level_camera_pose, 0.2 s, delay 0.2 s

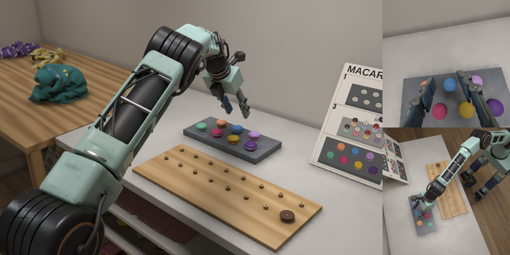R 127 520 1176, 32 84 44, 81 0 -59, 50. Camera 1421, -1 44 90, 100 3 0
R532630544532584544581500441050

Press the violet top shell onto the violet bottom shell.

R519613536528587540581500442050
